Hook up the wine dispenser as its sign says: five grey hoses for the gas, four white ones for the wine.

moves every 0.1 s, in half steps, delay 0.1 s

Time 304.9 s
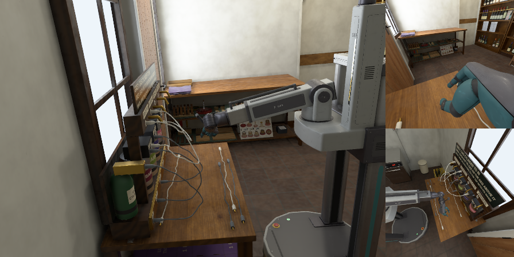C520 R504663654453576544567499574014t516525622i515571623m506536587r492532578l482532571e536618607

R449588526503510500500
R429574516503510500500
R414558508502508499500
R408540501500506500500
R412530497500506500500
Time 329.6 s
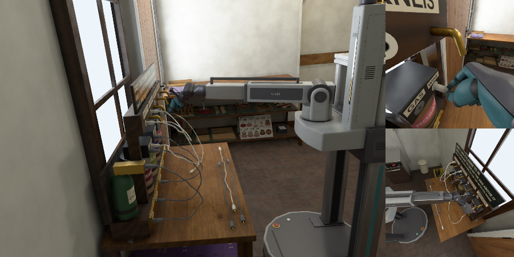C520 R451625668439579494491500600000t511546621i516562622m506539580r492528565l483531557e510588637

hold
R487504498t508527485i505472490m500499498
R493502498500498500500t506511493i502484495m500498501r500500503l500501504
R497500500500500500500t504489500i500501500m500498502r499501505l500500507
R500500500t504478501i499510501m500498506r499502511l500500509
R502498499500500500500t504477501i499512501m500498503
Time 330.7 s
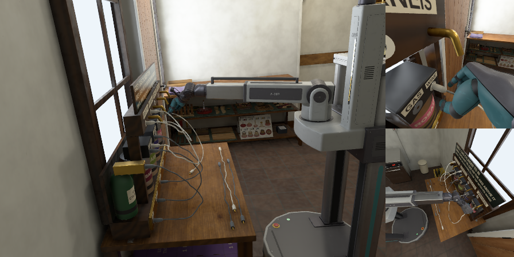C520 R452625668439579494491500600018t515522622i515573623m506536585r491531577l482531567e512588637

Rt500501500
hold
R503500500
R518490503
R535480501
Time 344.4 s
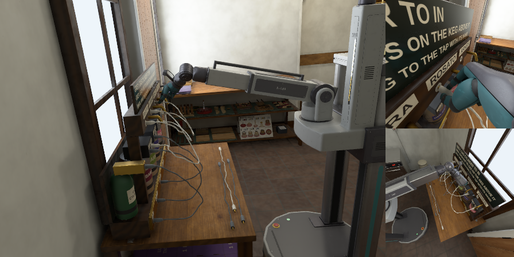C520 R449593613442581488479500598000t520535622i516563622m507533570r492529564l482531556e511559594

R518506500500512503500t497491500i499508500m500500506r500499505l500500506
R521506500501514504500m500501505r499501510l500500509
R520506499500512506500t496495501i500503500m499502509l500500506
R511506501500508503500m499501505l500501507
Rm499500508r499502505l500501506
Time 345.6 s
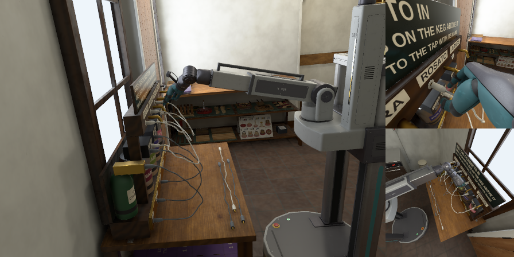C520 R454594613439579494490500599011t515526622i515569623m506536586r491531578l482532570e515562590

Rt500504500i500497500
R498500501t499504500i500496500
Rt500504500i501495499
Rt500504500i501495499
Rt500504500
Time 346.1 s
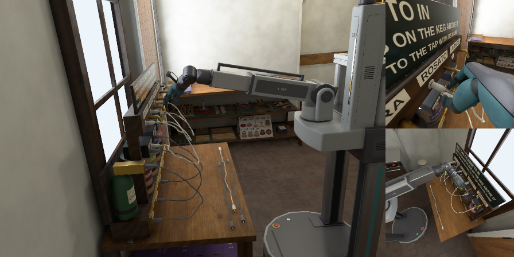C520 R454594613439579494490500599002t515533622i515564622m506536587r491531578l482532570e515562590

Rt500504500i500502500
Ri499504501
Rt500504500
Rt500504500
Rt499504500i500498500
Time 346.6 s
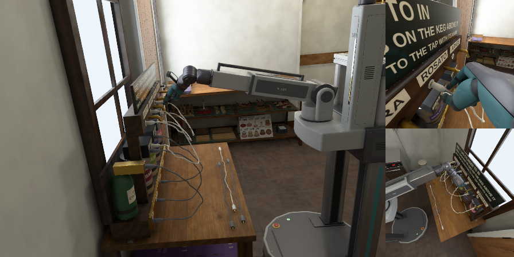C520 R454594613439579494490500599000t515538622i515565623m506536587r491531578l482532570e515562590

Rt500505500i501496500
Ri501495499
Rt500506499i501495499
Rt499506499
Rt499507499i499503501
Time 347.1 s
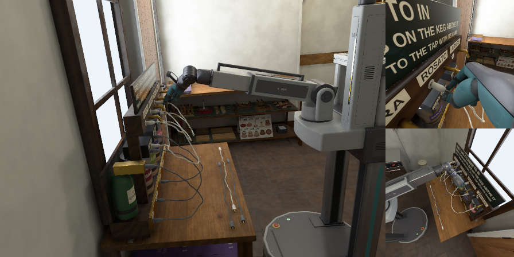C520 R454594613439579494490500599000t516540623i516560622m506537587r491531578l482532570e515562590

Ri499508501
Rt500507497i499503501
Rt501518492i502489497m500498497r500499496l501499498
Rt503527486i504476493m500498496l501499496
Rt504533481i506470489m500498496r500499496l502499496
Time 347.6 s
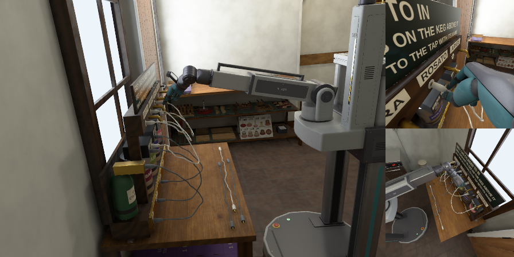C520 R454594613439579494490500599000t516543623i516563622m506538587r491531578l482532570e515562590

Ri505472489m500498496r500499496l502500496
Rt503527486i504478492m500498496r500499496l502500496
Rt502523490i503483495m500498496r500499496l501499496
Rt501516493i502489497m501498496r500499496l501499496
Rt499510497i500494499m501498496r500499496l500500497
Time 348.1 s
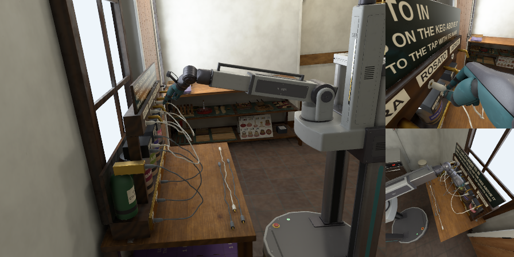C520 R454594613439579494490500599000t517545622i517561622m506538584r492530572l484531563e515562590

Rt499510496r500500497l500501500
Rm500498498r500501499l500501503
Rr500501501l500500504
Rm500498499l500500504
hold
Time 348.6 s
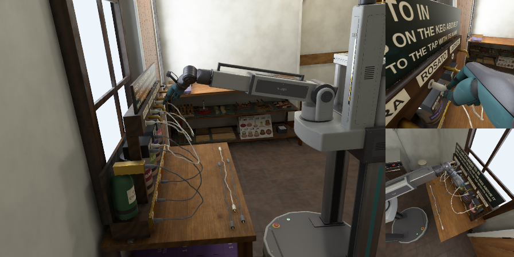C520 R454594613439579494490500599000t516545623i516562622m506537582r492530571l483531563e515562590

hold
R496498501
R492496499
R486496499
R479500497t500511496r500500499
R473502497t501513495i501492498
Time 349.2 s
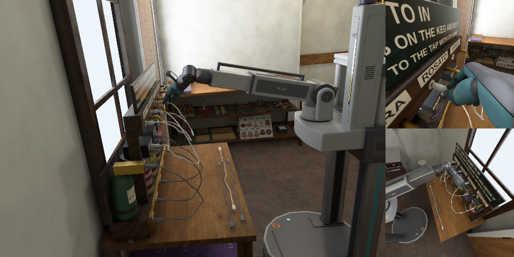C520 R454593613439579494490500600000t515545623i516562622m506537582r492530571l483531563e514561590

R469504498t503514495i502490498m501498499
R475504498t503517493i502488497
Rt504519492i503485496
Rt504521491i502483496m501498499r500500498l501500500
Rt505522491i503482496
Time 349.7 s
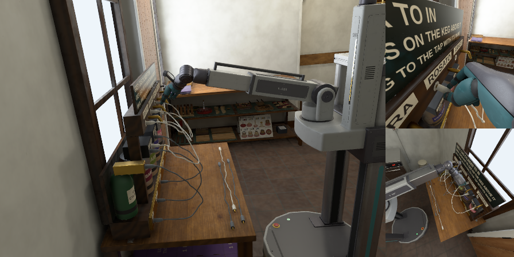C520 R451593612439579494490500600000t512542624i515566623m506537581r492530572l483531564e511561589

Rt505523490i503480495m501498498r500500497
hold
Rt503518493i502485497m500499499r500500498l501500500
R493504501t501505498i501496499r499500500l500500501
R496502501t500499500i500501500m500500501r500500501
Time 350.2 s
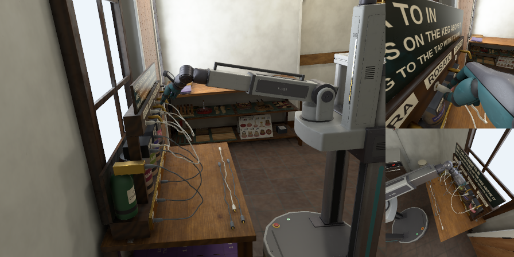C520 R451593612439579494490500600000t512542624i515565623m506537580r492530571l483531563e511561589

R497502503500500500500l500500501
R501500504t500499500i500501500
hold
R504500502t500498499i500503500
R507504502t501492498i500506500m500500501r500500502l500501502
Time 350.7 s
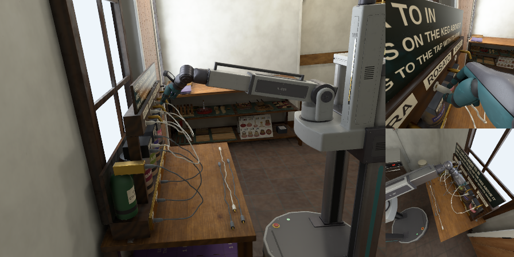C520 R451593612439579494490500600000t513539624i515567623m506537581r492530572l483531563e512560590

R511506504t502487498i500509500r499501503l500501504
R511506504t502486499i500508500m500500501l499501504
R510506502t501491499i500504500r499501503
R507504502m500499501r500501502l500501502
Rt500499500i499499500r500500502l500501502
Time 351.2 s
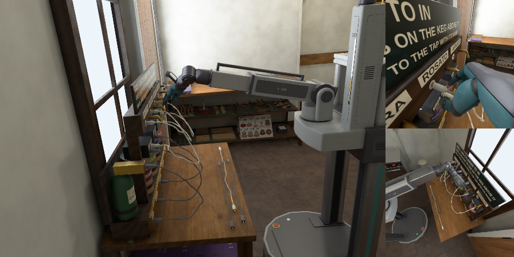C520 R454594613439579494490500600017t515525622i515576623m506537582r491531575l482532567e515562590

R498500501i499498500m500500501l500501502
Ri500497500m500500502r500500501
Ri500497500
Ri500497500l500500502
Ri500497500m500500501
R497502503t500501500i500501500m500500502
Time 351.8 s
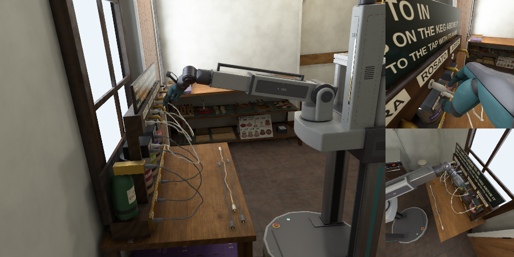C520 R454594613439579494490500600015t515524622i515573623m506536585r491531578l482532570e515562590

Rt500504500i500498500
Rt501505500i500497500
Rt500505500i500497500
Rt500505500i500497500
Rt500504500i500496500
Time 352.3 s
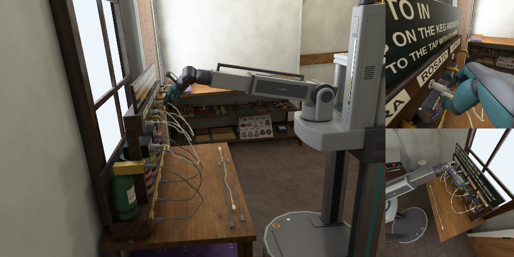C520 R454594613439579494490500600009t515529622i515569623m506536587r491532578l481532570e515562590

Rt500504500
Rt500504500i500496500
Rt500504500i501496500
Rt500504500i501495499
Rt500504500i501495499
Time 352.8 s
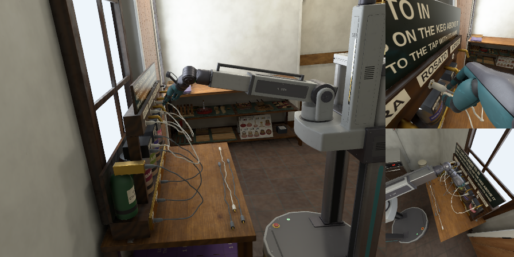C520 R454594613439579494490500600000t515535622i516564622m506536587r491532578l481532570e515562590

Rt500504500
Rt500504500i499507501
Rt500504500
Rt500505500
Rt500502499i500499500
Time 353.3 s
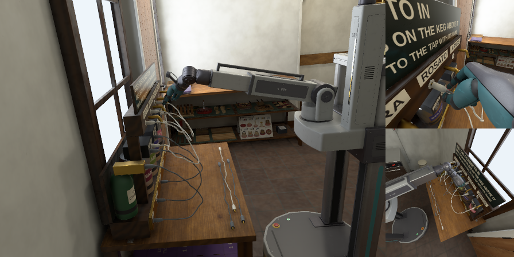C520 R454594613439579494490500600000t516540622i516567623m506537587r491532578l481532570e515562590

Rt500505498i500494499m500498497r500499497l501500498
Rt499503499i500497499m500499500r500499500l501500501
Rt499503500i500496500r500499500
Ri500501500r500500501
Ri500502501
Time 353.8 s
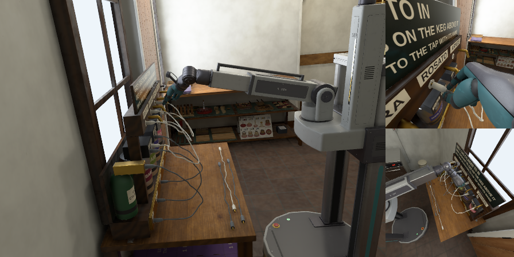C520 R454594613439579494490500600000t516541623i516563622m506537587r491531578l482532570e515562590

Ri500499500
Ri500496499
hold
Ri500496499
Rt500505498i500503501
Rt501514494i501494499m500498497r500499497l501500497
Rt501517492i501490498m501498496r500499496l502499496
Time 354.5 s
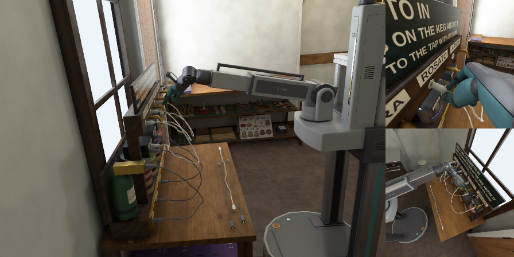C520 R454594613439579494490500600000t516540623i516561622m506537587r491531579l482532571e515562590

Rt501517493i502488497r500499496
Rt501518493i502488497m501498496r500499496l502499496
Rm500498496r500499496l501499496
Ri502488497m500498496r500499496l501499496
Rt501518493i502487497m500498496r500499496l501499496
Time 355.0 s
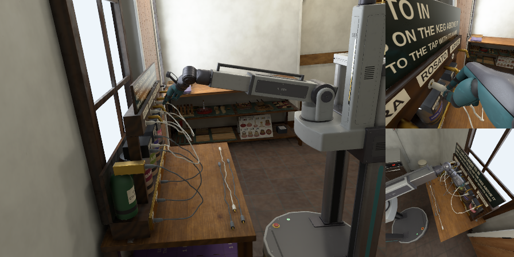C520 R454594613439579494490500600000t516544622i516560622m506537584r492529573l484530563e515562590

Rm500498496r500499496l501500497
Rt501520492i502485496m500498496r500499496l500500497
R494498502t502523489i503482494m500499496r500499496
R490494501t503526487i504479492m501499496r500499496l500500498
R484496500t503529485i504475491m501499496r500500496
R477500498t504531482i504472488m501499496l500501499
R470504497t505532480i502470486m500499496l500501499
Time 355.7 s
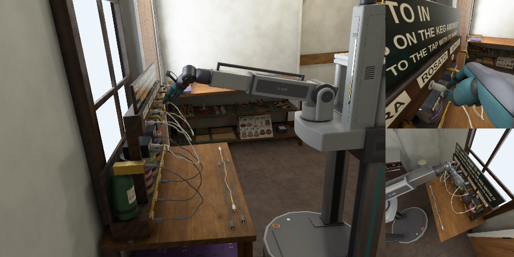C520 R454593613439579495491500600000t515546622i520560622m506537580r492528567l483530558e514561590

R466504495t506533480i504470486m500499496r500500497
R470504497
Rr500501498
hold
R478504496
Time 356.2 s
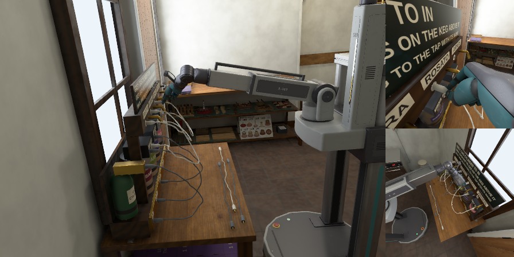C520 R452593613439579495491500600000t512548621i516560622m506539579r492528565l483531556e511561590

R478504496498496501500
hold
R480504496t508528484i506471488m501499499l500500501
R486502499501500502500t506510494i503485496m501498500r499500503l500501504
R493500501t504486500i500504500m501498503r499501506l500501510
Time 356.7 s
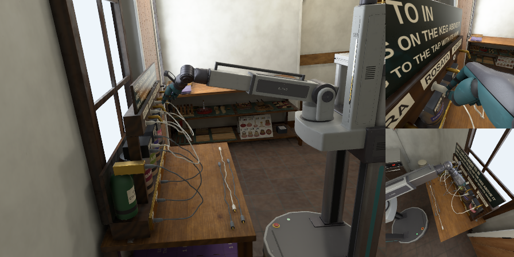C520 R452593613439579494491500600000t512548621i516560622m506539579r492529565l483531556e511561590

R497500503500500500500t503476501i499512501m500497508r499502512l500500509
R501498502t504474501i498515501m500498507l500500506
R505498503t502482500r500502506
R508498503t501494500i500503500l500501505
R507500502
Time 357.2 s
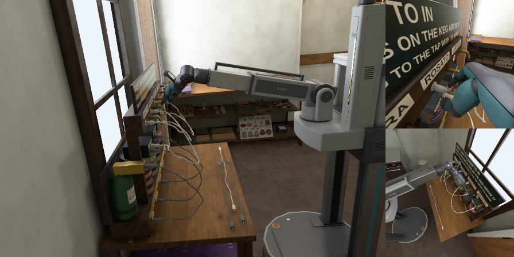C520 R452593613439579495491500600017t515522622i515573623m506537586r491531577l483531566e512561590

R504500502t499502501
R501500502
Rt500501500
hold
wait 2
R517492501
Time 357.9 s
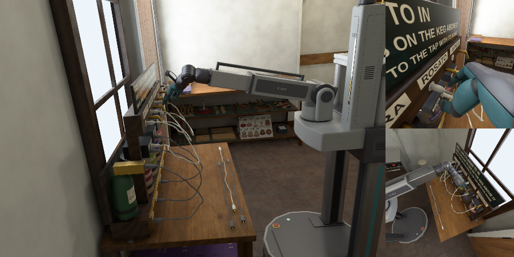C520 R453593613439579495491500600016t515523622i515572623m506537587r491532578l482532570e514561590

R538482504
R558476508500502500500
R571478515500506500500
R579494527500514497500
R580516539500522497500
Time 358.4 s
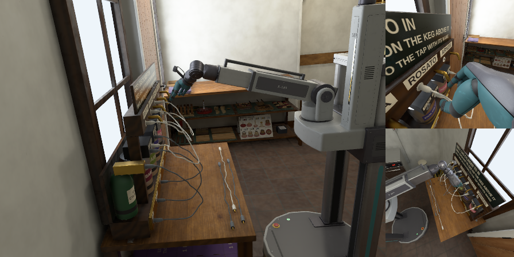C520 R466588615439579496493500600016t515523622i515572623m506537587r491532578l482532570e525557591

R575534549500526497500
R573544556499530496500
R573548556499532496500
R570548556499532496500
R564544553499530496500
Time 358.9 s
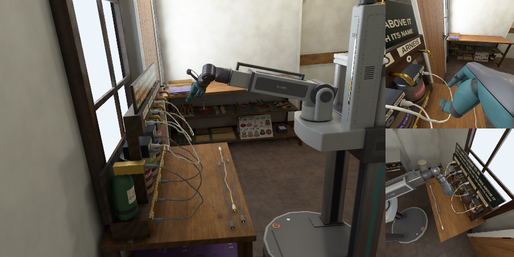C520 R487597629442580510518500598016t515523622i515572623m506537587r491532578l482532570e539564596

R556540546500526497500
R546532537500520497500
R531522526500514497500
R515510514500508497500
hold
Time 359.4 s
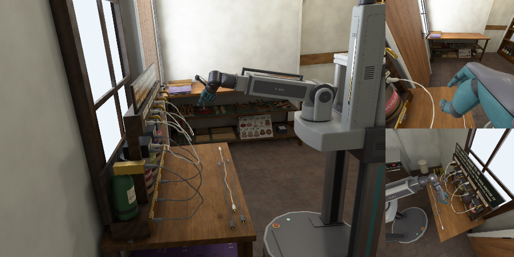C520 R502606640447582522538500593016t515523622i515572623m506537587r491532578l482532570e546572602

hold
hold
R498502501
hold
R497502500
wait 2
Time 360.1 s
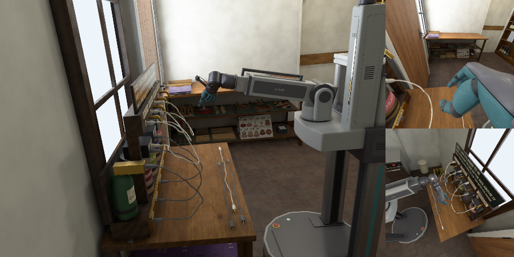C520 R503607641447582523539500592016t515523622i515572623m506537587r491532578l482532570e545572602

hold
B498503500
B491511500
B483521499
B478527498
B477529499
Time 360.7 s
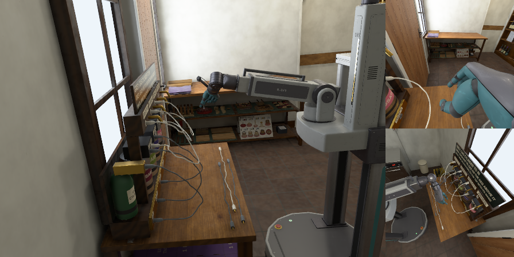C520 R506607637448582522539500592016t515523622i515572623m506537587r491532578l482532570e549572597

B480525499
B487515499
hold
hold
hold
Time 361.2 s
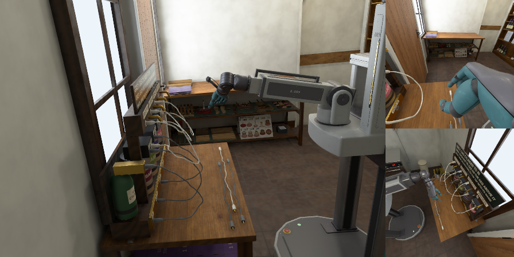C520 R516606626447582523540500592016t515523622i515572623m506537587r491532578l482532570e558572587

hold
hold
hold
hold
R502522499500504500500
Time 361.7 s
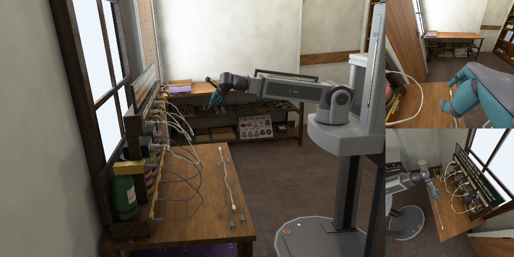C520 R515607626448582523540500592016t515523622i515572623m506537587r491532578l482532570e558572587

R506546492500508500500
R511570488502514499500
R514586485502518499500
R515596484499518498500
R515602484499518498500
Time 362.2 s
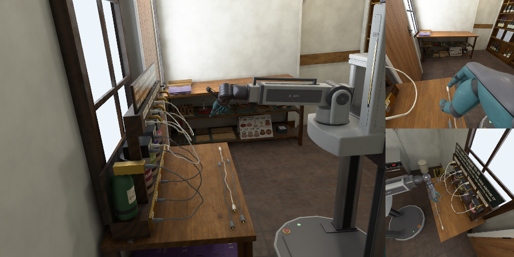C520 R518621624450582529549499587016t515523622i515572623m506537587r491532578l482532570e557584584

R515604481500520497500
R515604481500520497500
R517604483499520498500
R517604483497520497500t500502500i500498500
R517604483497520497500t500501500
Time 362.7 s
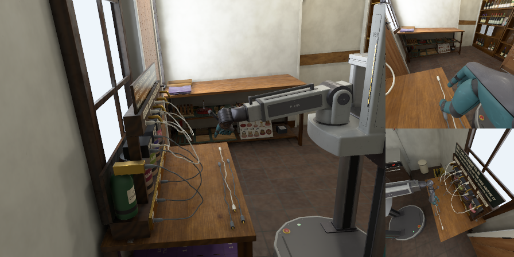C520 R524650619457582538564498577016t515523622i515572623m506537587r491532578l482532570e554608578

R515602484499520498500t501509498i501490499m500499499r500499498l500501500
R515596484499520498500t500501500i500498500m500500501r500499500l500501501
R514588485497518497500t500503499i500496499m500500501
R509568489497514497500t500512496i501487497m500499498r500499497l500499499
R506548492499508498500t499499500i499501500m500500499r500500499l500500501
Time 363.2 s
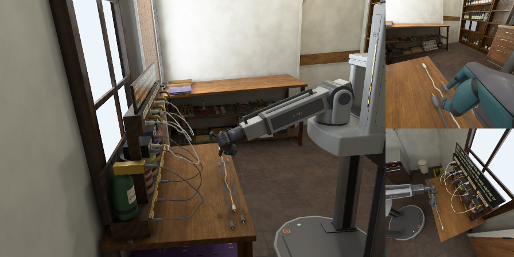C520 R529678615466582545577497563009t516527621i516567623m506536587r491531579l482533570e550631574

R503526497499504498500t500503500i500498500r500500499l500500501
Rt501509498i501491498m500499497r500499497l501500498
Rt500497502i500505501m500500501r499500500l500500501
Ri499507501
Rr500501501
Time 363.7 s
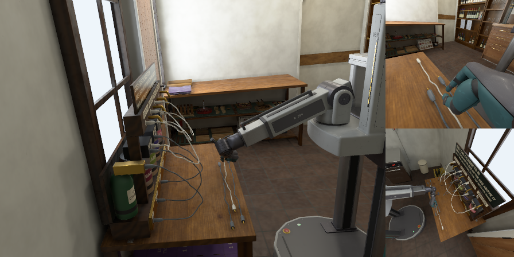C520 R530685614469583546580497560000t516536620i517557621m506535584r491531576l482532568e548636574

Rm500501501
R498498501t500498500
Ri500501500
hold
hold
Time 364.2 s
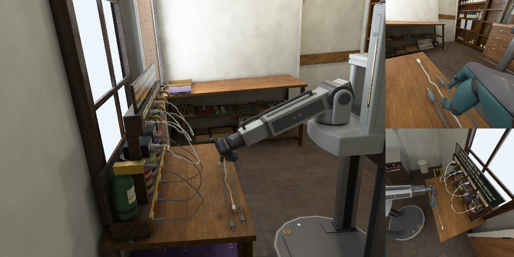C520 R530684614469583546580497560010t515527622i515568623m506537587r491532578l482532570e548636574

hold
R489512515500502500500
R478524533
R472536543500502500500
R472544543500502500500
R479544531
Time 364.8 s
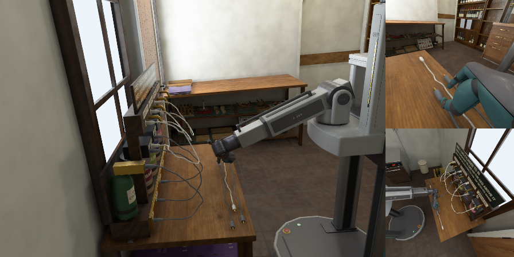C520 R525691621470583547581497559010t515527622i515568623m506537587r491532578l482532570e544640579

R489538515
R497524505
R498508501500500500500
hold
Rt497499500
Rt496498500
R498502501
R498500501t496500501i500497500
R498500501t498503500i501494499
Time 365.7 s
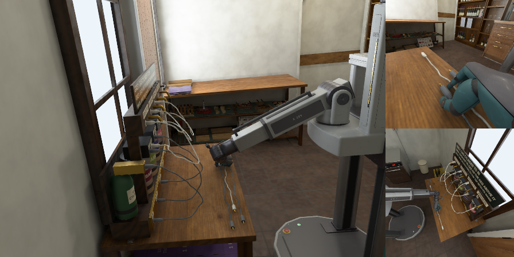C520 R523697624469583547581497558009t517528621i515568623m506537587r491532578l482532570e540647582

hold
R498504501t499504500
Rt499504500i500501500
R500506503t498500500i499505501
R500508503t499507498i500498500m500499498r500499498l501500499
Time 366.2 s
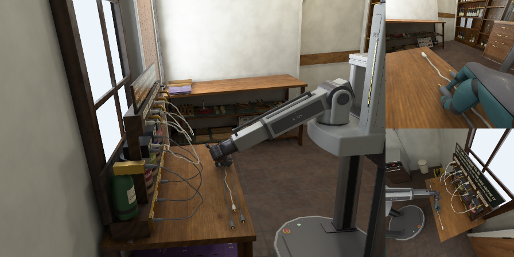C520 R523696624469583547581497558005t517530622i516563622m506537587r491532578l482532570e540647582

Rt499514495i501488497m500498496r500499496l502499497
Rt500519493i503481495m500498496l502499496
Rt499516494m500498496r500499496l502499496
Rm500498496r500499496l502499496
Rt499515495m500498496r500499496l501499496
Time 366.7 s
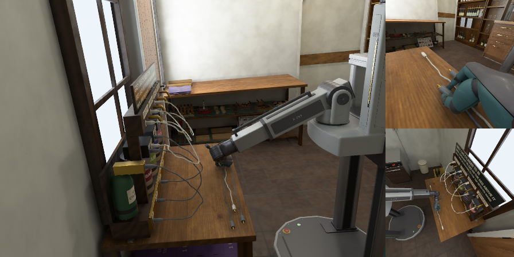C520 R523697624469583547581497558000t518535620i516561622m506534583r492531575l483531566e540647582

Rm501499496r500499496l501499496
R500500500m501499496r500499496l501500497
R500480500i502484496m500499496r500499496l501500497
R498458501m500499496r500499496
R494448505500490497500t500509497i501489497m500499496r500499496l500501498
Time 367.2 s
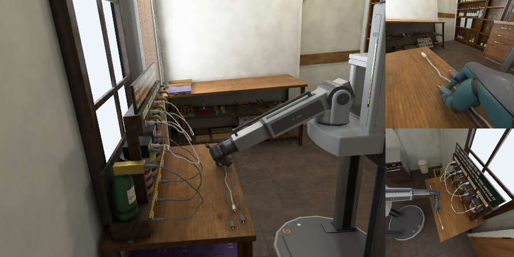C520 R523695624470583547581497558000t517536621i516562622m507532577r492529570l484530560e540646582

R488450508502480493500t501504499i501496499m500500496r500500496
R482466510503472492500t501505498r500500496l500501499
R478486514505466490500m500500497l500501499
R476496515506464492500t502507498i501492499m500501498r500500497
R476498515506464492500t502509497i501490498
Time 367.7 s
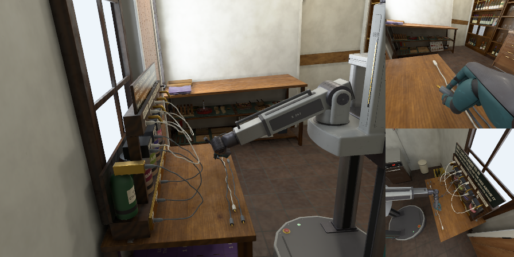C520 R520685626466584542567491573000t516535621i516563622m507532572r492528565l483531557e543638583

R476498518506462492500t502511496i501488497
R473498524506462492500t502512495i502487496
R468496530506464495500t501515494i502485496
R464496534505464496500
R459498541503462495500t501515494i502484495
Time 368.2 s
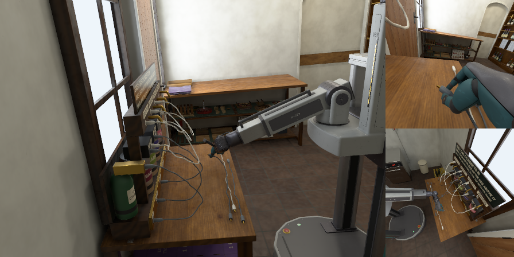C520 R512684632459585533537482591000t518535621i516562622m507533570r492528564l483531556e548638588

R456498547503462495500t502518494i503481494
R450498555503462495500
R445498561502462496500
R435500565503464495500
R425502563506466495500
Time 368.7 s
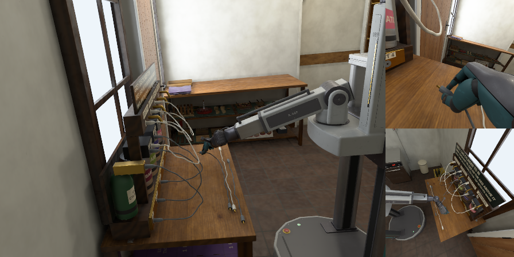C520 R498684644454587519501479598000t517536621i516561622m507533570r492528564l483531556e547638604

R410508549513472499500
R401514533518480503500
R398518514522488504500t503519492
R402518503521496506500
R415512497515500505500
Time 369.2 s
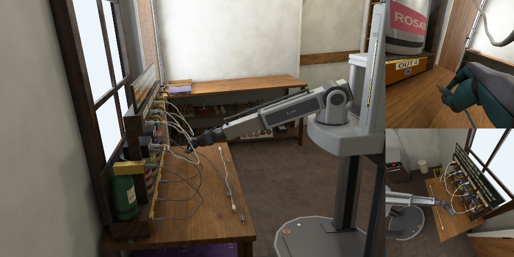C520 R474686655451585520478466592000t518536622i516561622m507533570r492528564l483531556e530645616

R429508498508502503500
R443504499t501516494i502485496
R455500500501500502500t501510496i501491498
R473498500t501508497i501492498
hold
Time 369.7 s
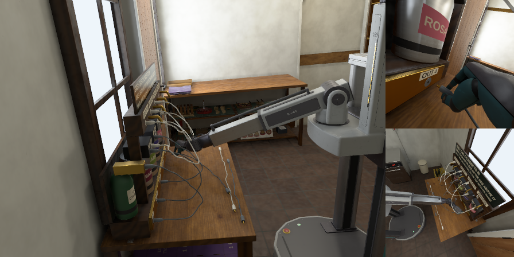C520 R456688655450582527479459589000t518536622i516562622m507533570r492528564l483531556e512650614

hold
hold
hold
hold
R494502500500492500500
R490502501500486500500
